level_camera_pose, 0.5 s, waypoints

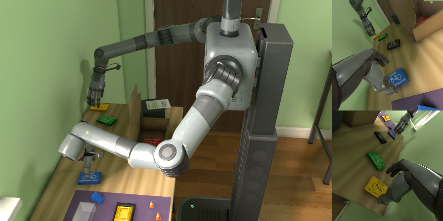R -350 932 1454, -13 99 2, -13 0 -99, 76, tips 17 1 124, 28 93 125, 6 93 125, -17 93 121. L -302 920 953, 1 100 3, 7 3 -100, 75, tips 17 -1 124, 28 -92 125, 6 -93 125, -17 -93 121. Base. Camera 995, 0 57 82, 100 0 0
R412733613487599502487500401076t500500500i500500500m500500500r500500500 L424730488501600503507503400075t500500500i500500500m500500500r500500500 B500500500

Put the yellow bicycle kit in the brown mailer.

R413733613486599503487501401076 L423733489499600500507501400075t500499500i500501500r500501500
